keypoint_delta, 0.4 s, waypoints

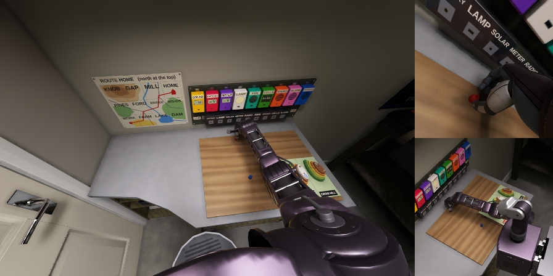R 175 629 545, 1 100 0, 5 0 100, 24, tips 13 21 104, 18 58 105, 3 59 105, -10 61 102, -23 62 92. Base. Head -17 50. Camera 680, 0 77 64, 100 0 0

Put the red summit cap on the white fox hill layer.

R500524500498500495499500504t500497501i500502500m500501500r500500500l500500500 B500500500
